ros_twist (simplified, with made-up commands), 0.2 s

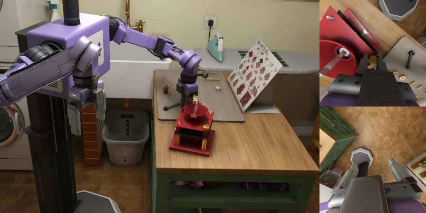R 352 -413 309, 0 0 -100, -21 -98 0, 94. L 504 127 125, 0 0 -100, -69 73 0, 27. Base. Camera 823 -1181 851, -28 83 -48, 94 34 4

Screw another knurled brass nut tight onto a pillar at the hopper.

right_twist: {linear: {x: 0.000, y: 0.000, z: 0.000}, angular: {x: 0.00, y: 0.00, z: 0.00}}
right_gripper: {position: 0.094}
left_twist: {linear: {x: -0.003, y: 0.000, z: 0.001}, angular: {x: 0.00, y: 0.01, z: -0.44}}
left_gripper: {position: 0.021}
cmd_vel: {linear: {x: 0.000, y: 0.000}, angular: {z: 0.00}}
